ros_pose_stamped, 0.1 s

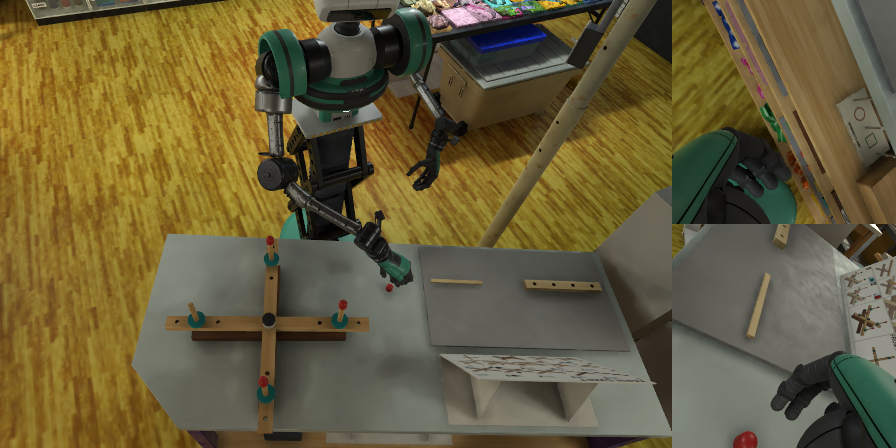R 546 -54 921, -1 0 -100, 63 78 -1, 36, tips 15 21 125, 24 72 126, 7 73 125, -10 40 66, -22 39 59. L 224 218 915, 7 -91 -42, -50 -40 77, 52, tips 15 -13 124, 21 -80 125, 4 -81 125, -12 -80 121, -27 -83 110. Base. Camera 1031 -571 2077, -51 31 -80, 42 90 8
right_pose: {position: {x: 0.5456, y: -0.0536, z: 0.9208}, orientation: {x: -0.335, y: -0.942, z: 0.002, w: 0.003}}
right_gripper: {position: 0.0358}
right_thumb: {thumb_x: 0.0149, thumb_y: 0.0214, thumb_z: 0.1245}
right_index: {index_x: 0.0241, index_y: 0.0720, index_z: 0.1255}
right_middle: {middle_x: 0.0065, middle_y: 0.0726, middle_z: 0.1254}
right_ring: {ring_x: -0.0101, ring_y: 0.0402, ring_z: 0.0659}
right_little: {little_x: -0.0216, little_y: 0.0394, little_z: 0.0594}
left_pose: {position: {x: 0.2241, y: 0.2183, z: 0.9147}, orientation: {x: 0.818, y: -0.200, z: 0.169, w: 0.512}}
left_gripper: {position: 0.0524}
left_thumb: {thumb_x: 0.0153, thumb_y: -0.0133, thumb_z: 0.1241}
left_index: {index_x: 0.0207, index_y: -0.0804, index_z: 0.1250}
left_middle: {middle_x: 0.0037, middle_y: -0.0809, middle_z: 0.1250}
left_ring: {ring_x: -0.0123, ring_y: -0.0804, ring_z: 0.1213}
left_little: {little_x: -0.0272, little_y: -0.0831, little_z: 0.1097}
base: {forward: 0.0000, left: 0.0000, turn_left: 0.000}

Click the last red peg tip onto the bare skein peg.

right_pose: {position: {x: 0.5463, y: -0.0527, z: 0.8934}, orientation: {x: -0.335, y: -0.942, z: 0.003, w: 0.003}}
right_gripper: {position: 0.0361}
right_thumb: {thumb_x: 0.0151, thumb_y: 0.0218, thumb_z: 0.1246}
right_index: {index_x: 0.0241, index_y: 0.0717, index_z: 0.1255}
right_middle: {middle_x: 0.0065, middle_y: 0.0721, middle_z: 0.1254}
right_ring: {ring_x: -0.0101, ring_y: 0.0397, ring_z: 0.0657}
right_little: {little_x: -0.0214, little_y: 0.0395, little_z: 0.0594}
left_pose: {position: {x: 0.2242, y: 0.2183, z: 0.9147}, orientation: {x: 0.818, y: -0.200, z: 0.169, w: 0.512}}
left_thumb: {thumb_x: 0.0150, thumb_y: -0.0127, thumb_z: 0.1241}
left_index: {index_x: 0.0207, index_y: -0.0803, index_z: 0.1250}
left_middle: {middle_x: 0.0037, middle_y: -0.0815, middle_z: 0.1250}
left_ring: {ring_x: -0.0122, ring_y: -0.0803, ring_z: 0.1215}
left_little: {little_x: -0.0275, little_y: -0.0825, little_z: 0.1095}
base: {forward: 0.0000, left: 0.0001, turn_left: 0.000}
